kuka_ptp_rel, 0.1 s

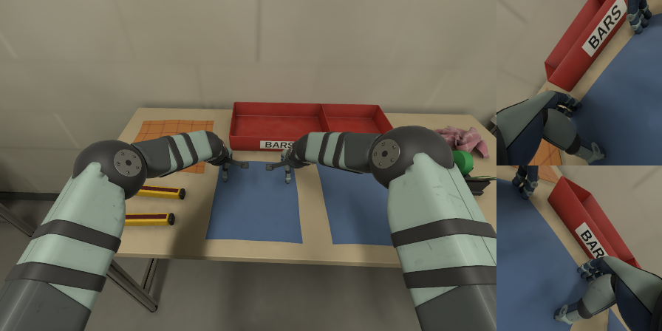R joints 111 2 23 69 21 -3 -12, 670 -126 12, 0 -1 -100, 100 3 0, 68, tips 13 -2 104, 18 80 105, 3 78 106, -11 80 102. L joints 105 0 36 59 30 -4 -21, 681 72 11, 1 0 -100, -100 8 -1, 73, tips 12 6 104, 18 -78 105, 3 -82 105, -11 -77 103. Torso joints 658. Base. Head 0 46. Camera 136 0 593, 69 0 -72, 0 -100 0

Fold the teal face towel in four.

R: GRIP(67.9)
R: SET_thumb({thumb_x 0.0, thumb_y 1.6, thumb_z 0.0})
L: GRIP(65.2)
